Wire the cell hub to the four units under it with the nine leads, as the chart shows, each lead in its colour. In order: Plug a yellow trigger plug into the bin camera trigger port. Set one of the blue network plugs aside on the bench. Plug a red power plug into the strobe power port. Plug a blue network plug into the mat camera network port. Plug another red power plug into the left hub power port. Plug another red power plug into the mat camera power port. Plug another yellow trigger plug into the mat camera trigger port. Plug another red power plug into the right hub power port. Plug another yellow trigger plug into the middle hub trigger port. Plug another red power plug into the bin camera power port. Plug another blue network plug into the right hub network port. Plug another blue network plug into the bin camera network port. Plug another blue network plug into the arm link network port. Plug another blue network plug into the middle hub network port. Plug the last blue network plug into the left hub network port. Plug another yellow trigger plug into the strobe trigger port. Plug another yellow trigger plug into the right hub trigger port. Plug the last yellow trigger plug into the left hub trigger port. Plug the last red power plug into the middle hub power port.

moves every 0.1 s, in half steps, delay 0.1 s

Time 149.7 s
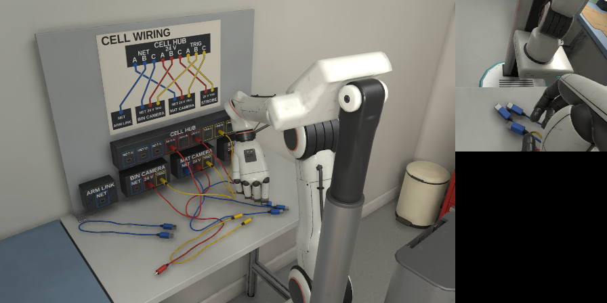C528 R534682515514596524510522403012t524543654i525590657m509562605r486558593l470556584e549589438

R508532503
R493522504
R494516501
R497508499
hold
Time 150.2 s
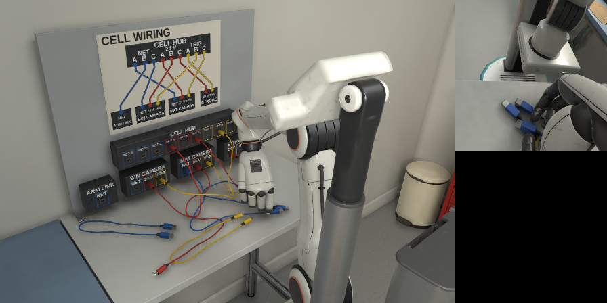C528 R536689515512596525510524403012t524543654i525590656m509562605r486558593l470556584e551589438

hold
hold
Rt500505500i500495500
hold
hold
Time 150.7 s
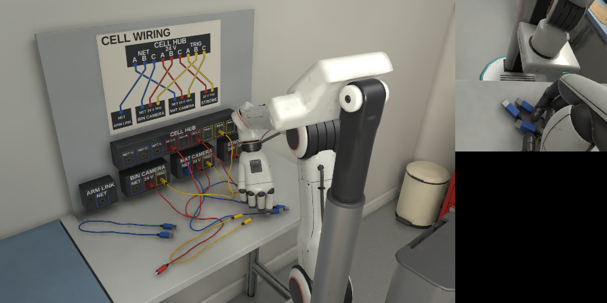C528 R536689515511596525510524403007t524546654i525587656m509562605r486558593l470556584e551589438

Rt500503500i500495500
hold
Ri500495500
Rt500499499i500499499
Rt501503498i501496498m500500498r500500498l500500498
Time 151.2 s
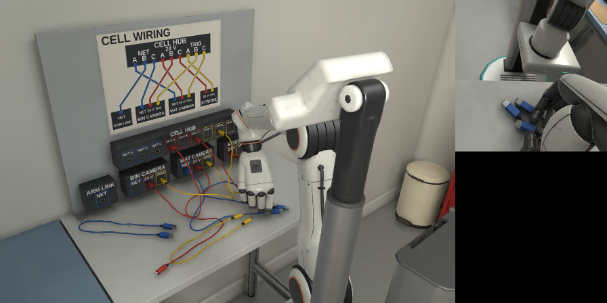C528 R536689515511596525510524403003t524548655i525583657m509562605r486558593l470556584e551589438

Rt501507497i501493496m500500495r500500496l501500496
Rt501509497i501491496r500500496
Ri501492497m500500495r500500496l501501496
Rm500500496r500500496l501501496
R502496499m500500496r500500496
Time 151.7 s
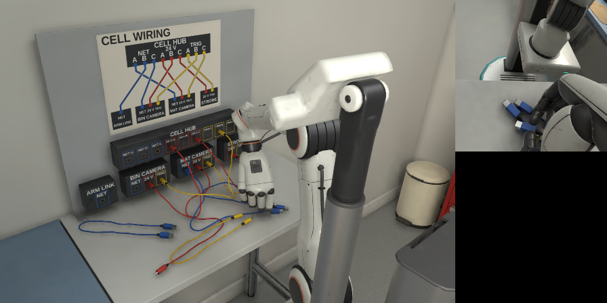C528 R536690515511596525510524403001t523549654i526580655m509562599r486557588l470556580e551589438

R506490499t502509497m500500496r499501496l500501497
R510486497498498496500m500500496r499501496l500501497
R511484495495494491500t502509496m500500496r499501496l500501497
R510484493493490486500m500500496r500501496l500501497
R510484493490490485500
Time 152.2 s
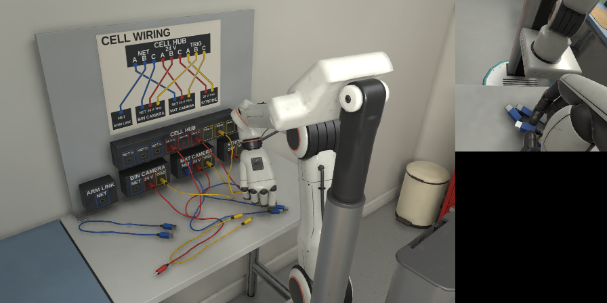C528 R538686514516596523515520403001t524549655i526580656m509562592r486558582l469558574e550589438

R512484492489490483500m500501497r500502498l500501498
R514484488491490482500
R516482487493490481500
R516482487493490481500m500501499r499502499
R513486491493492486500
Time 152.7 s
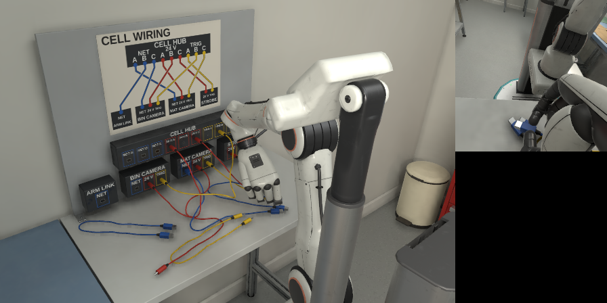C528 R543681511528594517527509404002t524549655i526580656m509563589r486560580l469559572e548589439

R506494495
hold
hold
hold
hold
hold
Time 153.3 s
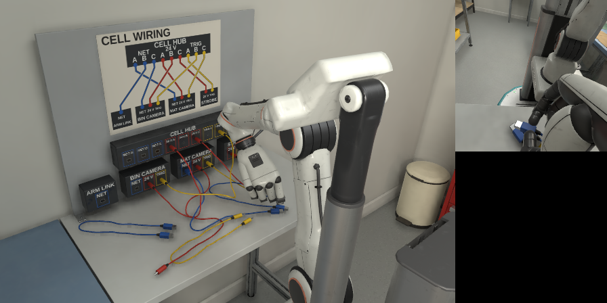C528 R543681511531594516529507405002t524549655i526580656m509564589r485561579l469559572e547590440

R501500497
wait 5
R533496476498490492500t502515493i502487493m500500502r500499501l501500501
R567492454496480484500t503523488i504479488
R580490445496474484500t504525486i505478486m500500501r500500501
R580490445494468488500t504526486i505477486r500501499
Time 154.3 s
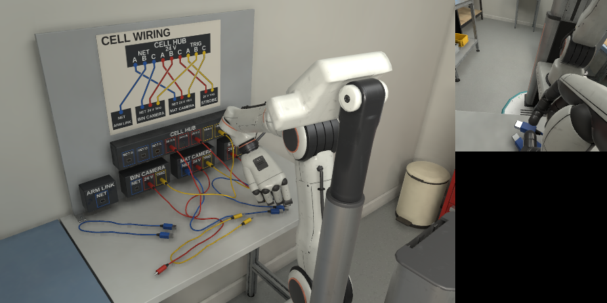C528 R552680504535592518539503408001t523549654i526580656m509564590r485560580l469559573e551587431

R578490446494462492500t505527486i504476486
R571490450494462496500m500500499l500500499
R543494469495476498500i505476485
R515496490
hold
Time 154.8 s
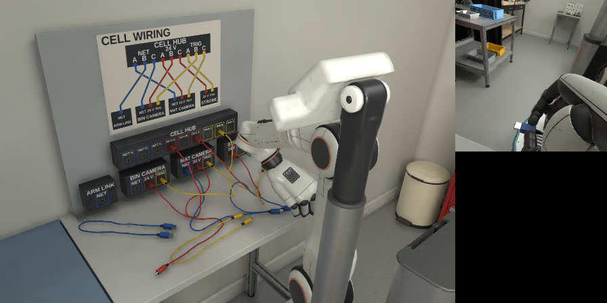C528 R568678493532591524563499422001t523550655i527580656m509564589r486561580l469559572e559585412

R500500500
R496494500502498499500
R467458501503476501500
R438420503504454500500
R424406501505444502500
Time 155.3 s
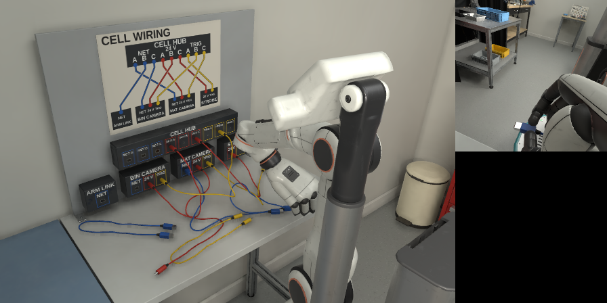C528 R563672494529591529572499431001t523550655i526580656m509564589r486561579l468559572e563585406

R421408504501444502500
R418406506500442500500
R417408509500442500500
R410426513501446502500
R399446518503448501500
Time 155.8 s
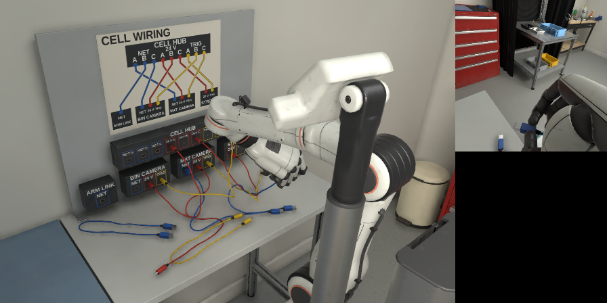C528 R542649496512591540596499472001t523550655i526580656m509564589r486561579l468559572e571586399

R390474527504452500500
R383498531504456500500
R382510534504458500500
R381510534505458502500
R381510534504458503500
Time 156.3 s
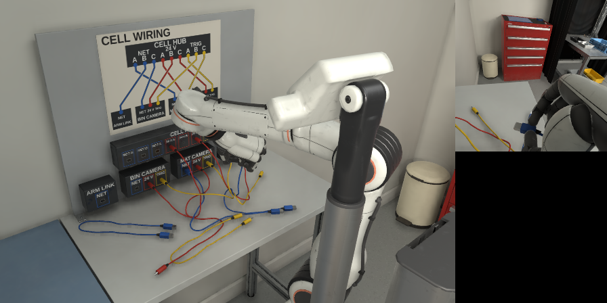C528 R508643504495590544598497518001t522550655i526580657m509564589r486561579l468559572e565585409

R381512534505458504500
R381512534505456504500
R382510534505456504500
R383510535505458504500
R390514536505462504500
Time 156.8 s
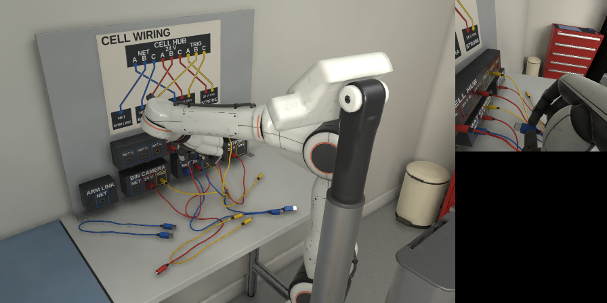C528 R474646513478588541584496553001t522550655i526580657m509564589r486561579l468559572e552585417

R414520538505472504500
R435524540503482505500
R462522535
R478518527
R490510516
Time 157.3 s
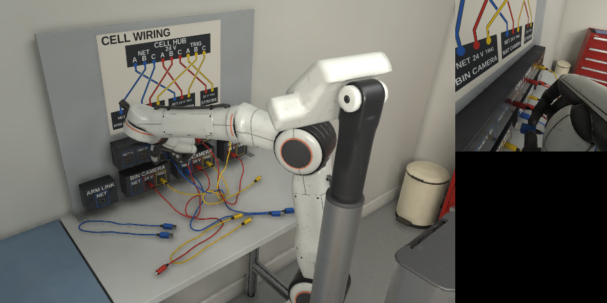C528 R456651522471588538574496567001t522550655i526580657m509564589r486561579l468559572e542587422

hold
hold
hold
hold
hold
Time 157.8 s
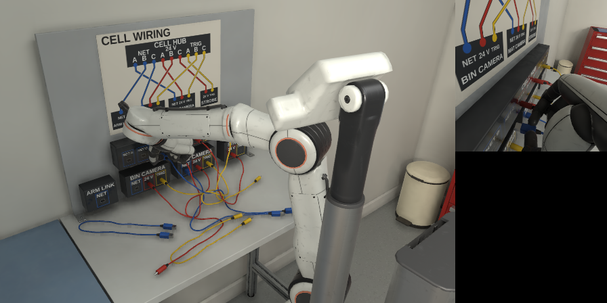C528 R454653524470587539574496567001t522550655i526580657m509564589r486561579l468559572e541587423

R503498501t507526485
hold
hold
hold
R502496499501506502500
R500496500501512502500
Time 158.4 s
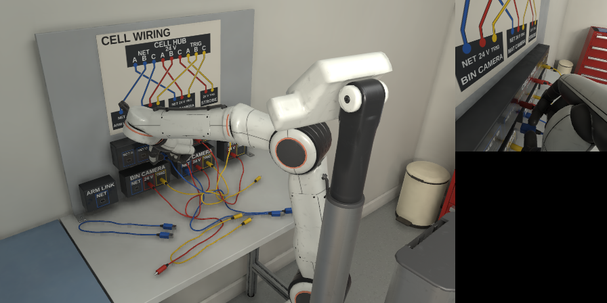C528 R454653524470587539574496567001t523549655i526580656m509564589r486561579l468559572e541587423

R499498503501514502500
R499498503499512503500
R501498502499508503500
hold
hold
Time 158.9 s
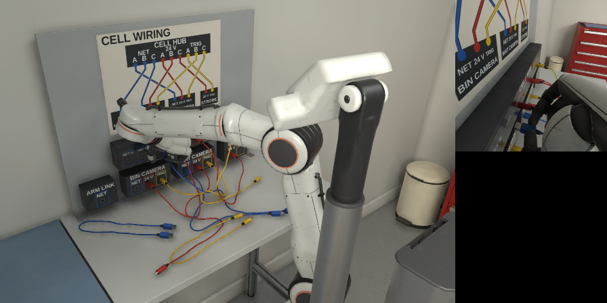C528 R454652525472586542581498559001t523549655i526580656m509564589r486561579l468559572e537588425

hold
R504498498
hold
R502498499
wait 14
R501498502
R499498503
R498498505
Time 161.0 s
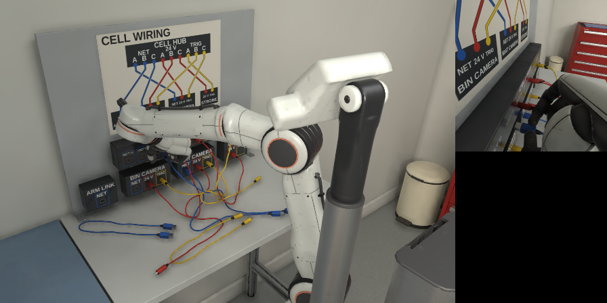C528 R454652525472586542581498559001t523549655i526580656m509564589r486561579l468559572e537588425

R496498506t507527485
R494498510
R494498510
R496498506
hold
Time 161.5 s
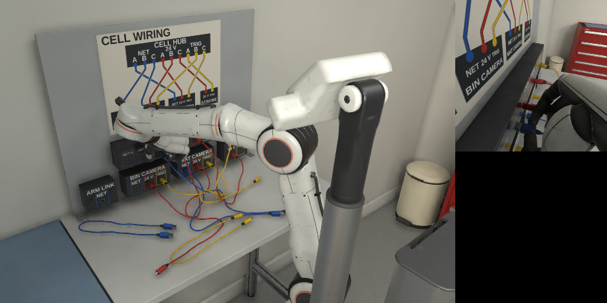C528 R452652527472586542581498559001t523550655i526580656m509564589r486561579l468559572e535589426

hold
R499498503499502498500
R497498504
R495498507499502498500
R496498509500502500500
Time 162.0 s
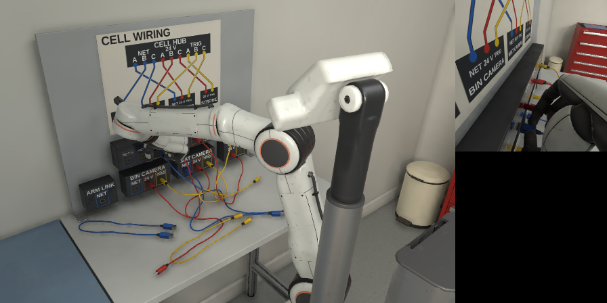C528 R452652527473587542581497558001t523550655i526580656m509564589r486561579l468559572e534589427

R496498509
R494498510
R491498514
R489500514
R491500514
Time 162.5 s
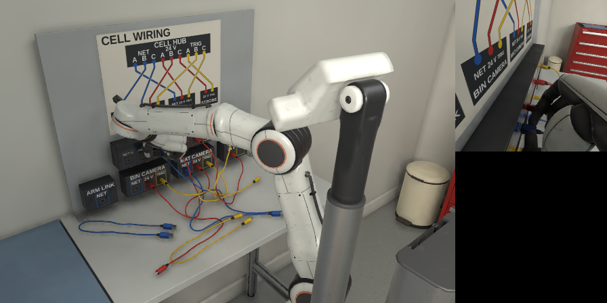C528 R451652529473587542582497557001t522550655i526580657m509564589r486561579l468559572e532590428

R491498514t506526486
hold
hold
hold
R496500506t504514494i503487493
R499500503t501500500i500499500
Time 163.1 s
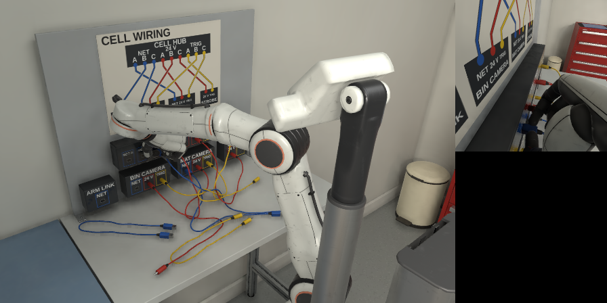C528 R450652529473587542582498557001t520550654i526580657m509564589r486561579l468559572e532590428

R499498503t500499500i500501500
R499494503t500498500i499502500
R504484498t500498500i499502500
R512470489t500497500i499502500
R529460474498500501500t502495500i499506500m500499506r500498505l501498504
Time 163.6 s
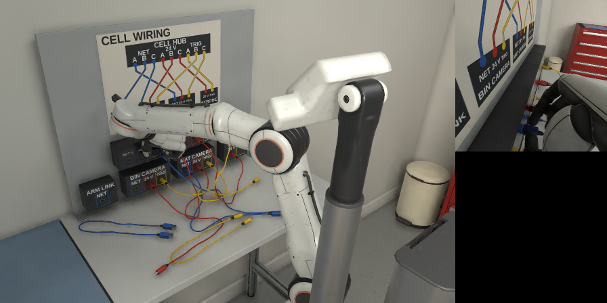C528 R450650529473587542582497557005t520547655i525582657m509564589r486561579l468559572e533590428

R548464462497502499500t503498500m500498510
R578484464493508499500t503500500m500499512r500497510l501498509
R604510476488512499500t502501500m500500509r500499506l501499506
R617530487487514500500m500500503r500500505
R622536491484516499500m500500503r500500503l500500502
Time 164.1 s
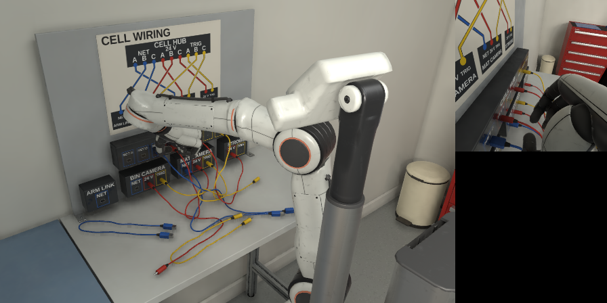C528 R470647521475589538585501553009t524545655i525588657m509562602r486558589l469556581e549585419

R616538494484516499500m500500503r500500503l500500502
R618538493483518498500r500500503l500500502
R617538491483518498500r500499502l501500502
R616536485484518499500r500499502
R613532471484518499500l501499501
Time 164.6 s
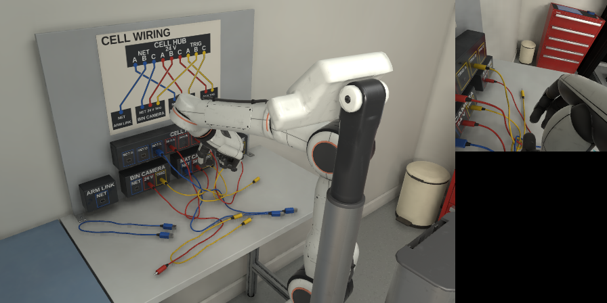C528 R498656519479593529591508541009t524545655i525588657m509562605r486558593l469556583e559585413

R615528457484518499500
R609526450484516499500
R610528448484518499500
R609530449485518501500
R604538453485516501500
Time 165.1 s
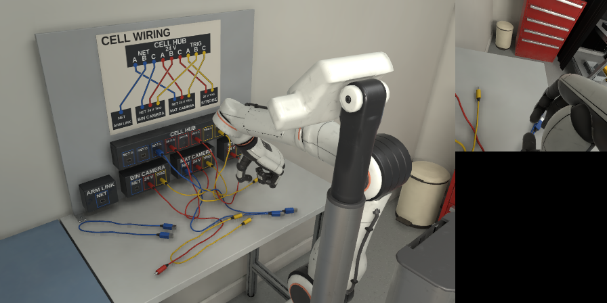C528 R528665507480596519596515525009t524545655i525588657m509562605r486557594l470555584e569586398

R575566466488512499500
R544590480492508497500
R518564491
R505522497
hold
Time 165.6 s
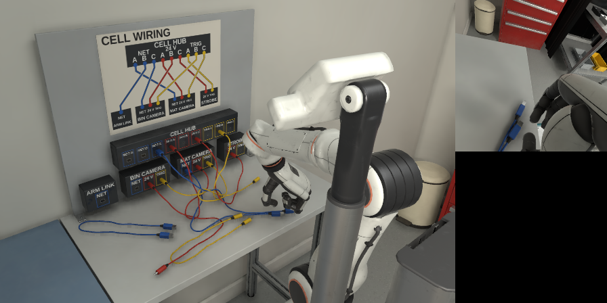C528 R545681499479597513597519516009t524545655i525589657m509562605r486557594l470555584e570588390

hold
hold
hold
R498502501
hold
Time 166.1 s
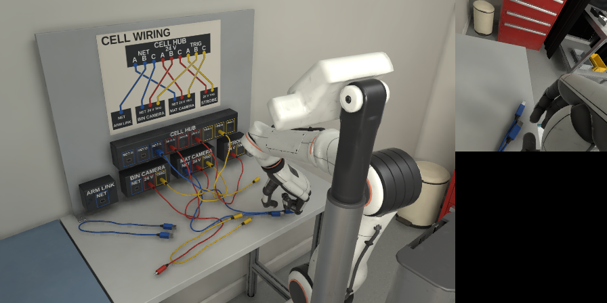C528 R545681499480597513597518515009t524545655i525589657m509562605r486557594l470555584e570588391

hold
hold
R498514521
R495528539
R496530531
R498522514
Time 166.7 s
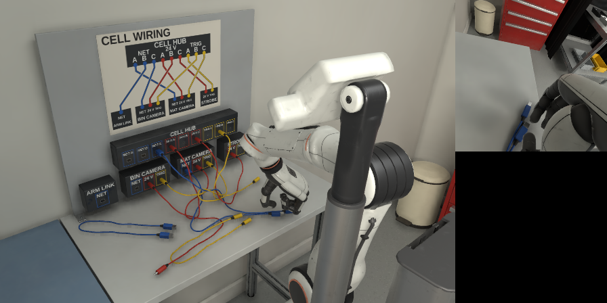C528 R544686504480597512597518515009t524545655i525589657m509562605r486557594l470555584e566586398

R499514503
R500508500
R502504495
R503504487
R502504483
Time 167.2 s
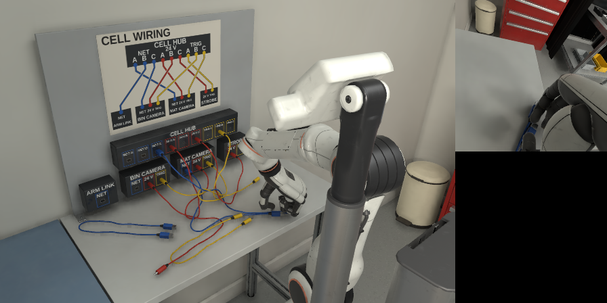C528 R544688505481597513597517515009t524545655i525587656m509562605r486557594l470555584e566586397

R503504480
R503504480
R503502480i500502501
R502492486i500501500
R501480488i500500499
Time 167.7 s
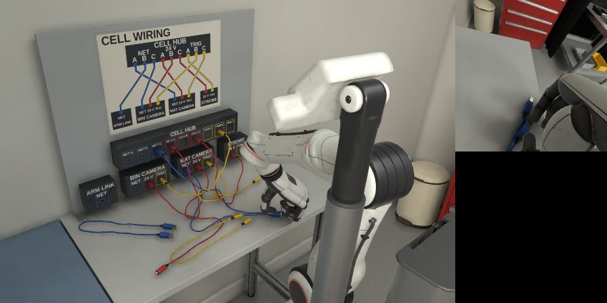C528 R545689499480597513597518515009t524545655i525589657m509562605r486557594l470555584e569587393

R503468487i500499500
R503462485
R502474490
hold
hold
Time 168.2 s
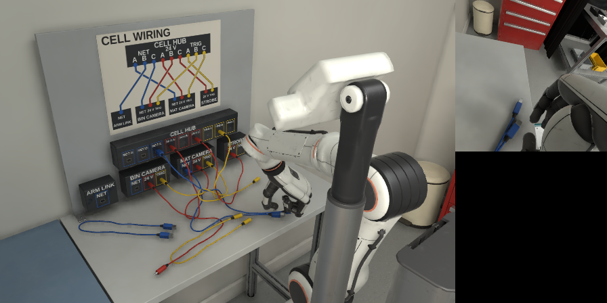C528 R545681496480597513597518515009t524545655i525588657m509562605r486557594l470555584e571589389

hold
R498504519507494501500
R497508538514488502500
R495518539517492502500
R495524530516498505500
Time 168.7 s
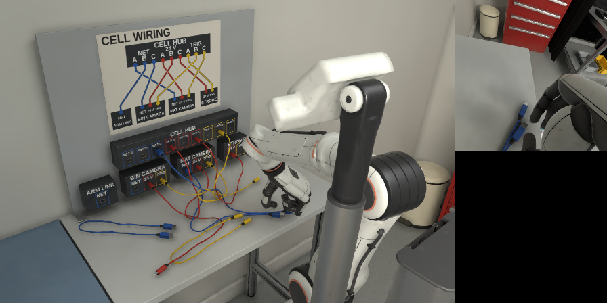C528 R545683502479596518596517522009t524545655i525588657m509562605r486557594l470555584e570588389

R497524520515502503500
R497518513513502503500
R498514505508502503500
R499508503503500501500
R500504504492498497500
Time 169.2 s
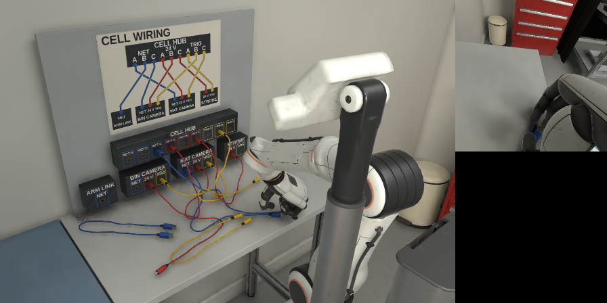C528 R544688506476593527596518522009t524545655i525588657m509562605r486557594l470555584e570588390

R498502510482496496500
R496502513475496495500
R497504515472496494500i499501500
R497506515472494494500
R497506515472494494500i499502500
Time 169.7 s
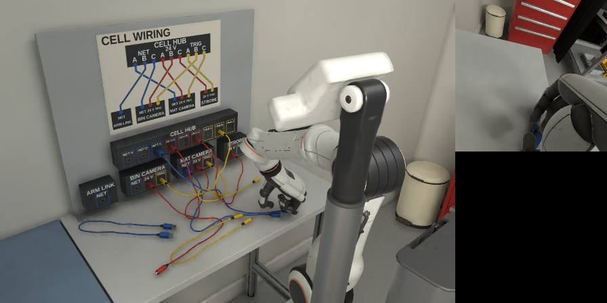C528 R544688508480597511596517522009t524545655i525587656m509562605r486557594l470555584e565586400

R497508515475496495500
R496508513480498497500i500501500
R497500513488498499500i500499500
R497490513498498501500i500499500
R500472504513502503500
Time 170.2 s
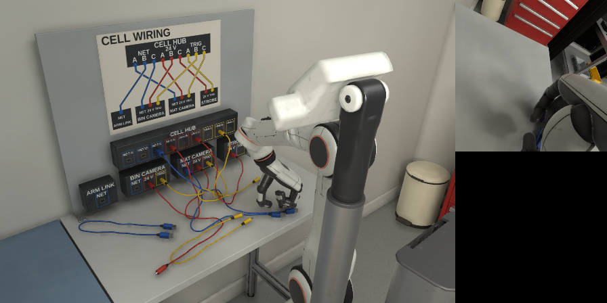C528 R543689511484598491596518522009t524545655i525588656m509562605r486557594l470555584e558585415

R502460495521508502500
R503470489519522497500
R501488493512536492500
R500500496508544489500
R500502496507548487500
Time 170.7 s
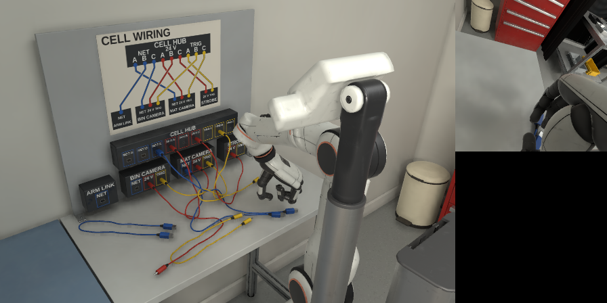C528 R543683511486599507599514509009t524545655i525588656m509562605r486557594l470555584e560585409

R500502496505546488500
R500502496505546488500
R502500495505546488500
R500500496508546489500
R499502498508546489500
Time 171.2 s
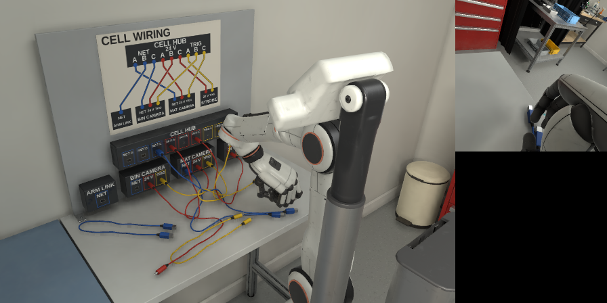C528 R544683510502599517594504466009t524545655i525588656m509562605r486557594l470555584e555585420

R501502497505546488500
R501502497505546488500
R501502497506546490500
R501502497508546489500
R502500499508546489500
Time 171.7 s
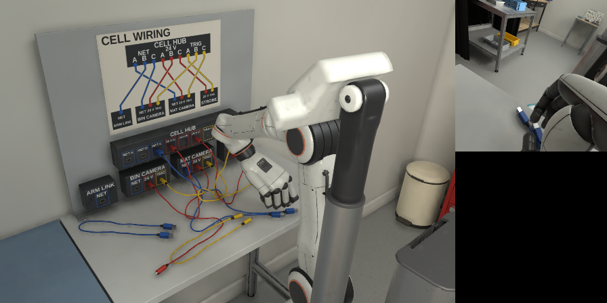C528 R545683510522596519567499426009t524545655i525588656m509562605r486557594l470555584e548588434

R500500500506544490500
R500502500506544490500
R502502499508546489500
R504500498506542490500
R502500499504524494500
